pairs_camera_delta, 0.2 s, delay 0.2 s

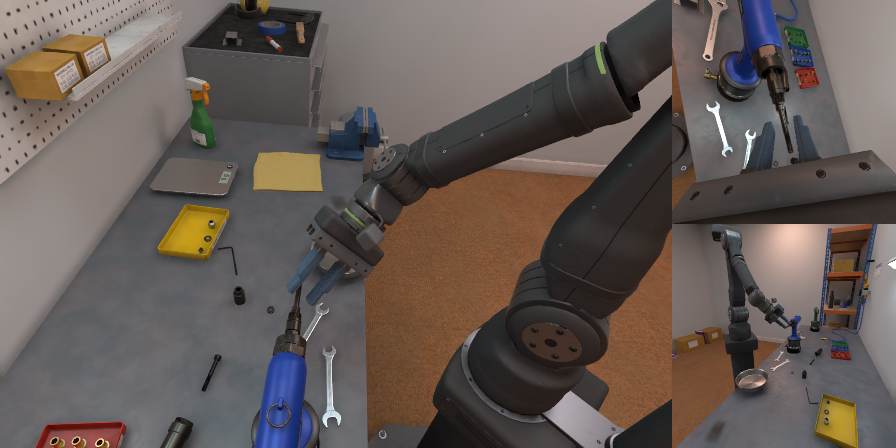R -48 100 579, -64 77 9, -72 -55 -43, 28. Camera 697, 7 -74 -66

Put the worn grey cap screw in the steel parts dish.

position x=-6 y=+6 z=+0 rotation rx=-0.1 ry=+0.0 rz=+0.2
